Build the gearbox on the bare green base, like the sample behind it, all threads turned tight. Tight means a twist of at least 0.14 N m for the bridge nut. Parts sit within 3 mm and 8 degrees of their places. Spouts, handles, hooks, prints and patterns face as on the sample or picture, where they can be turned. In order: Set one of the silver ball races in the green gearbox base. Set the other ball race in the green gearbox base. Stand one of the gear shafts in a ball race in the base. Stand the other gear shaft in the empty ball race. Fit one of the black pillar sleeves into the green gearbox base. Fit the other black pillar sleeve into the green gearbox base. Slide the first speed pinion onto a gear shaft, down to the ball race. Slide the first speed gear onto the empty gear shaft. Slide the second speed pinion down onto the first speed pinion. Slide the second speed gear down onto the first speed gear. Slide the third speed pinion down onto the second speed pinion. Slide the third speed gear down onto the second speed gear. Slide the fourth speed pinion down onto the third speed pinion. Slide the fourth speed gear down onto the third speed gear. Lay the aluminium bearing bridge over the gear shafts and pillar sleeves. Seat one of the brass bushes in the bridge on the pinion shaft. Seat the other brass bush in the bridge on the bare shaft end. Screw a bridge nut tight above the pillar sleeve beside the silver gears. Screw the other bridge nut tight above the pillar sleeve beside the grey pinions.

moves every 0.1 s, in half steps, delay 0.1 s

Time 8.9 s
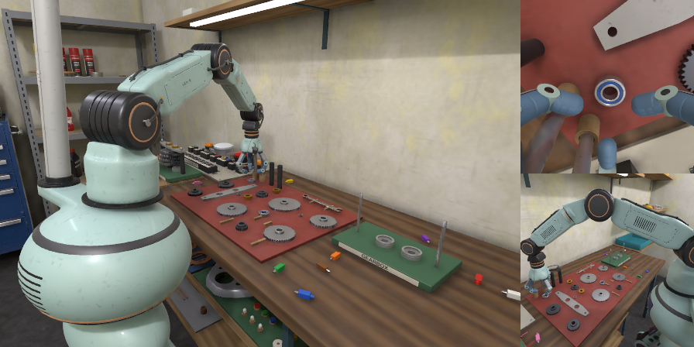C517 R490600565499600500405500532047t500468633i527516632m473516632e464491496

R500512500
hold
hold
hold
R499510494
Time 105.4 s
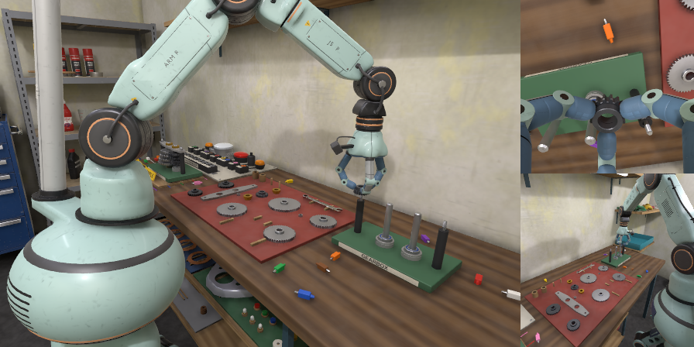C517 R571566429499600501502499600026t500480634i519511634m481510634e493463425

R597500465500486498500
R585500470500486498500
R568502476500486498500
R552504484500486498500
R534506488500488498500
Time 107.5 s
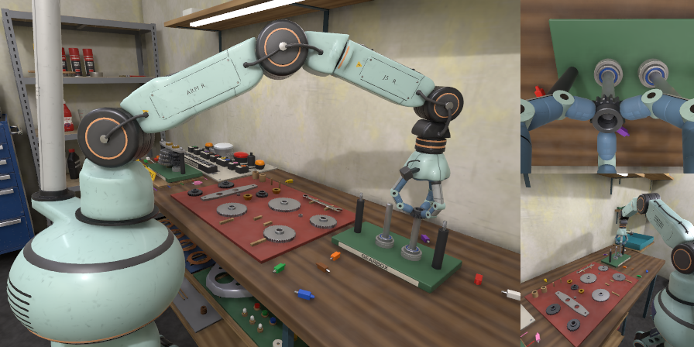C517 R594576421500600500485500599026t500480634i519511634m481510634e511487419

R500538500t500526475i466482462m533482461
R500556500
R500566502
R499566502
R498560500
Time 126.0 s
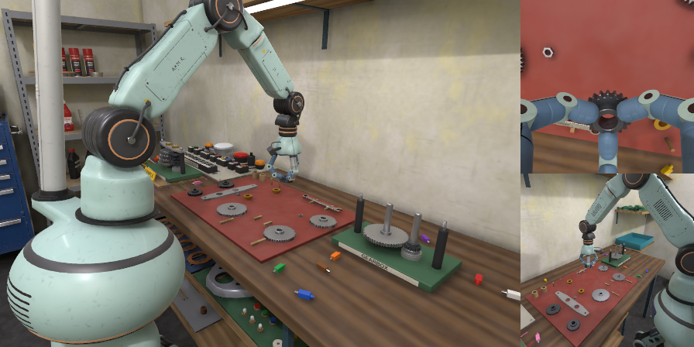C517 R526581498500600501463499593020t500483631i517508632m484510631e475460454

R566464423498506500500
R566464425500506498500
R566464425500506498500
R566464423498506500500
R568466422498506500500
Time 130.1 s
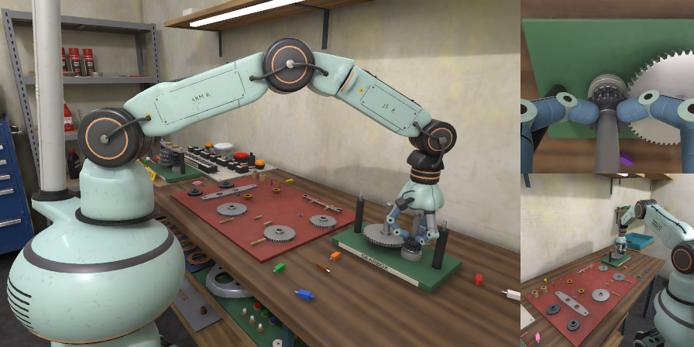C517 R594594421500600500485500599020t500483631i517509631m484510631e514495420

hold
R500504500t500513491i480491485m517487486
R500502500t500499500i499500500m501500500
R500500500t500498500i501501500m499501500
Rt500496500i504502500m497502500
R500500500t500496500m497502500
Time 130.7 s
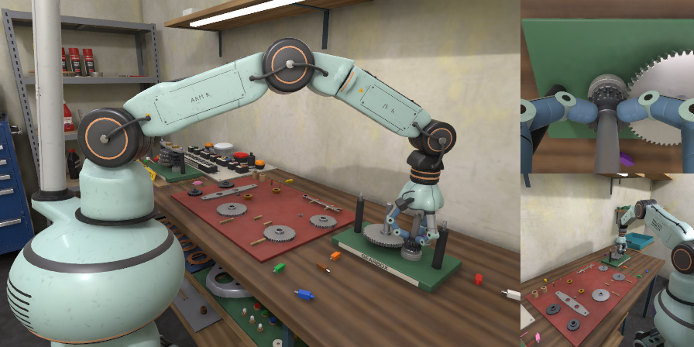C517 R594593421500600500485500599024t500480632i518510631m482511632e514494420

R500496500i503502500
R500482500
R500464500t500499500
R500446500t500499501i500501501
R498430500
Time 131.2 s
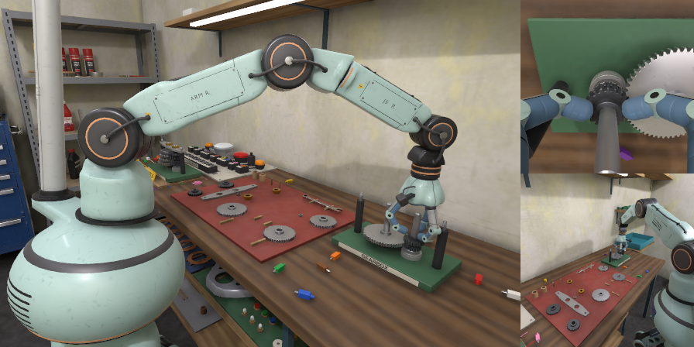C517 R594586421500600500485500599030t500477632i521511632m480512632e513491420

R493414504m499500501
R480410511
R451436528
R425468547
R410488556499500502500
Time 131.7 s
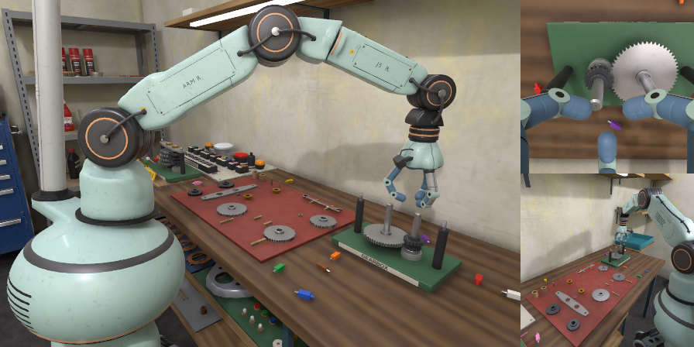C517 R587569425501600500485500599031t500476633i521512632m479512633e502474423

R406496555
R408500555
R408502555
R408504555
R410506554
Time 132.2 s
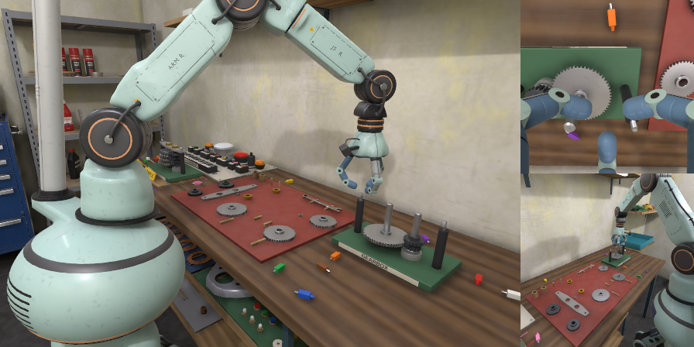C517 R561568440500600499485501599031t500476633i521512632m479512633e486458431

R410512554
R410520554
R412528552
R413532551
R414532553
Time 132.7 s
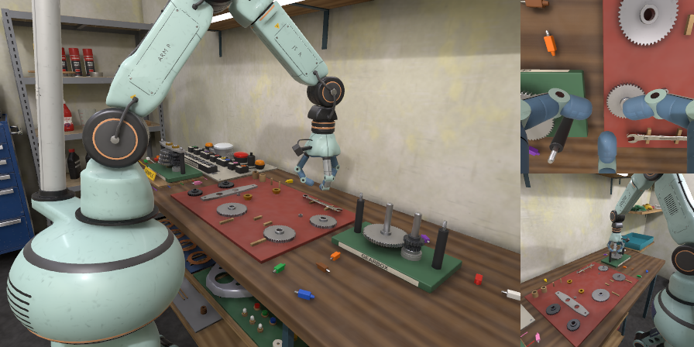C517 R536573455500600499485501599031t500476633i521512632m479512633e474451437

R414532553
R412534552
R412534552
R413532551
R413532551
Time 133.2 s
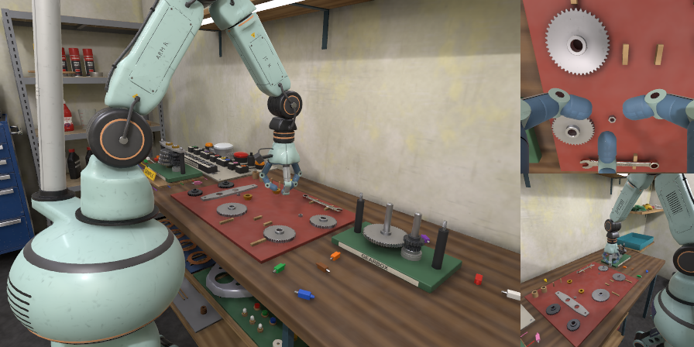C517 R510583471500600499485501599031t500476633i521512632m479512633e466449443

R414532553502502501500
R414534553
R413534551
R415532549
R428532544
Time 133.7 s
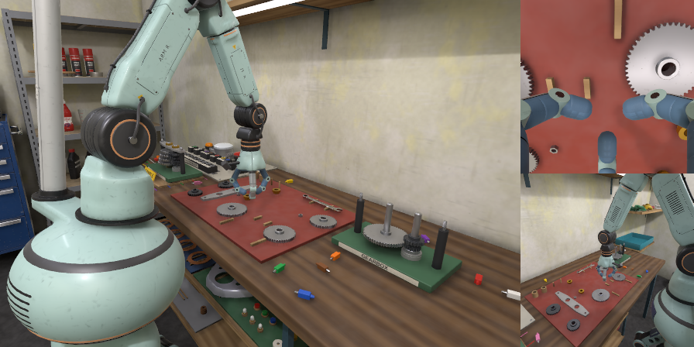C517 R486592485500600500486500599031t500476633i521512632m479512633e460451453

R442532534
R462530523
R478526513
R491516506
hold
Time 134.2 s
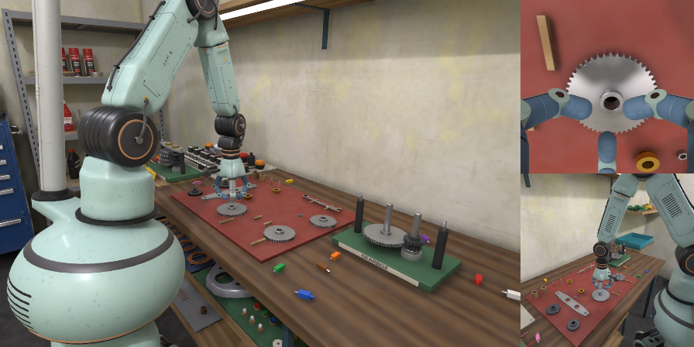C517 R476599490500600500486500599031t500476633i521512632m479512633e459456461

hold
hold
hold
R500512502
R500524502
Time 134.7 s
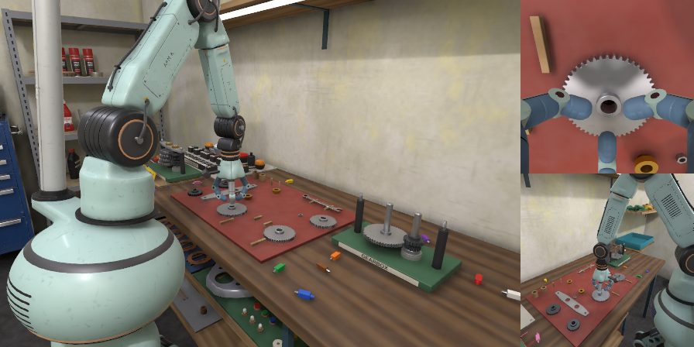C517 R476600490500600500486500599031t500476633i521512632m479512633e460456462

R500530502
R500526502
R500516500
hold
hold
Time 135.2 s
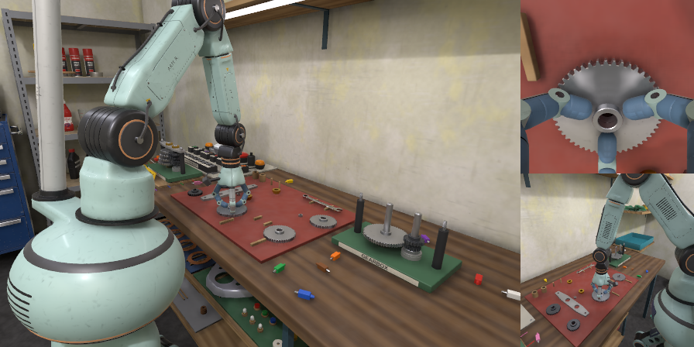C517 R476605491500600500485500599031t500476632i520512632m479512632e462460465

Rt500506500i495497500m505497500
Rt500506498i493496497m507496497
Rt500516491i480488485m520488485
Rt500523482i471483471m529483471
Rt500525480i470483467m530483467
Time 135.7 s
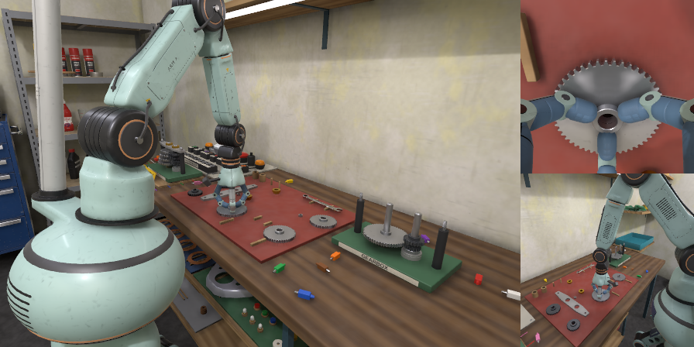C517 R476606491500600500485500599021t500482631i516510631m483509631e462460466

hold
Rt500524480i470482467
hold
hold
R502484500
R507466496
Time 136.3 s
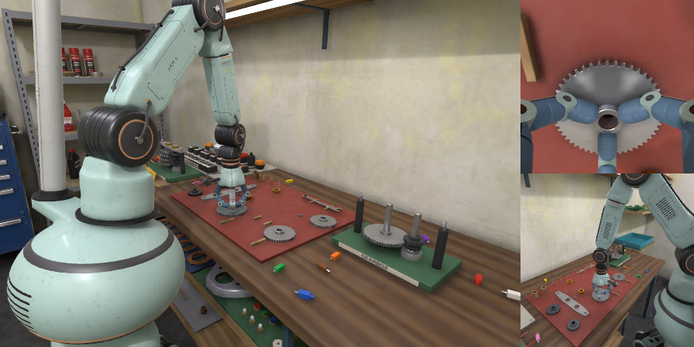C517 R477605491500600500485500599021t500482632i516510631m483510631e462459465

R523452486
R543444475
R565446464
R580452456
R588456455
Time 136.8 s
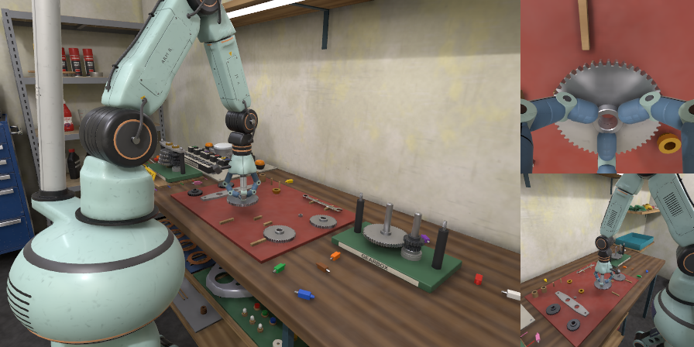C517 R493590482499600500486500599021t500482632i516510631m483509631e463452452

R592456454
R589458452
R589458452
R590458454
R590456454
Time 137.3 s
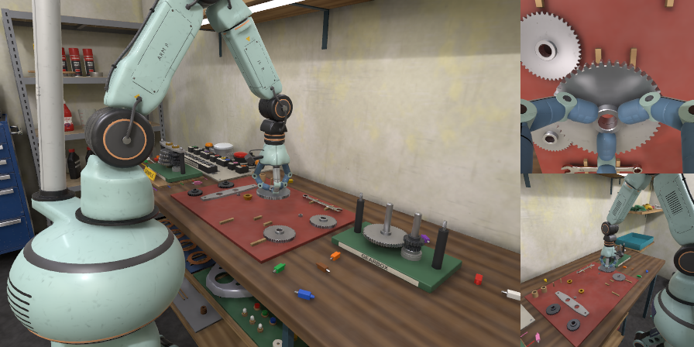C517 R515580471499600501486499599021t500482632i516510631m483509631e468450442

R589456452
R589456452
R589458452
R590458454
R589464452
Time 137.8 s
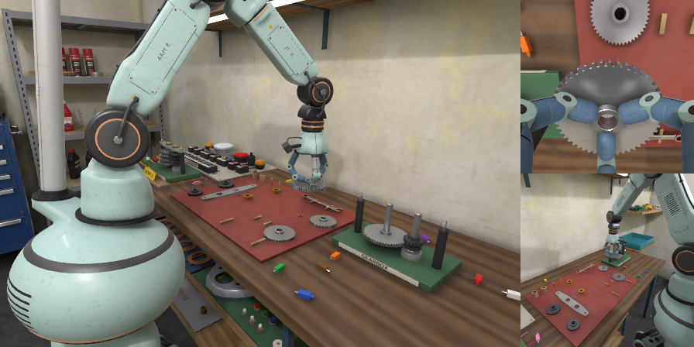C517 R542568457499600500485499599021t500482632i515510631m483509631e475452436

R593470451t500524479i471481467m532484466
R595480451
R595490451
R593496451
R589496452499500496500
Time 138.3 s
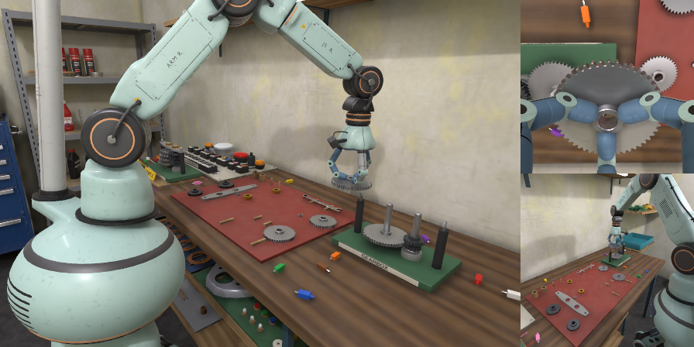C517 R566565444499600500485499599021t500482632i516510632m483509631e490462431

R581498458
R568500465
R549502474
R533504482
R515502492
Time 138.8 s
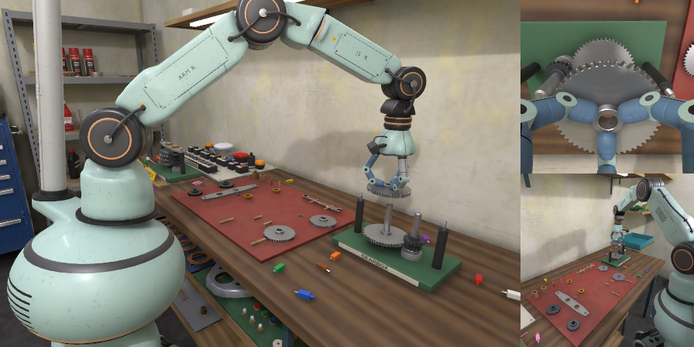C517 R583567435500600500485500599021t500482632i516510632m483509631e501473427

hold
hold
R500496500
hold
R500504498
R498518499
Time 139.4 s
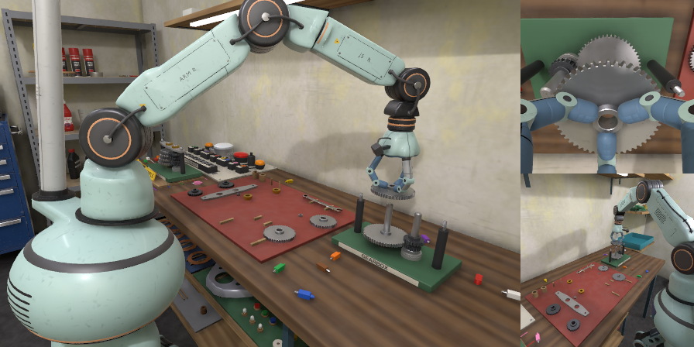C517 R584567435501600500485500599021t500482632i516510632m483509631e502473427

R498526499
R500528500
R500522500
R498518500
R498512500
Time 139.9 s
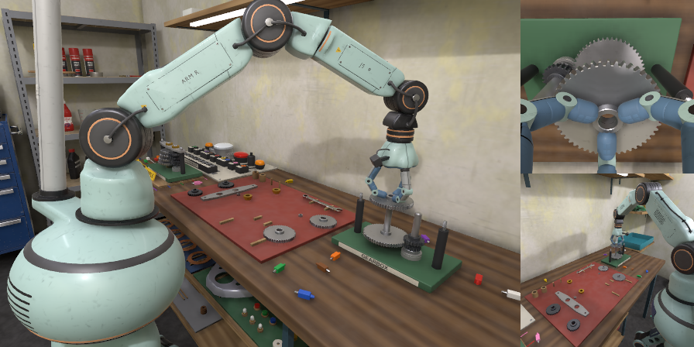C517 R583575435500600500485500599021t500482632i516510632m483509631e503476427

R500504500
hold
hold
hold
hold
R498512500i471481466m532485467
